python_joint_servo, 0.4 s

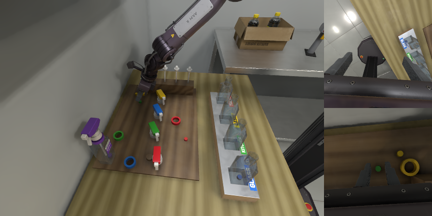R joints 60 73 -124 45 -15 11 -36, 361 -778 49, 24 -34 -91, -82 -58 0, 30. L joints 146 -8 -135 99 -28 48 -159, 441 -51 386, 0 0 -100, 0 -100 0, 110. Torso joints 922. Base. Camera 723 -284 562, -52 -49 -70, -67 74 -2
right.servo_j([1.053, 1.268, -2.159, 0.794, -0.268, 0.192, -0.630])
right.gripper.move(0.030)
left.servo_j([2.550, -0.133, -2.350, 1.722, -0.496, 0.836, -2.779])
left.gripper.move(0.110)
torso.move(0.922)
base.move(0.000, 0.000, 0.000)

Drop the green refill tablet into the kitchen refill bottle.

right.servo_j([0.956, 1.199, -2.141, 0.703, -0.214, 0.222, -0.573])
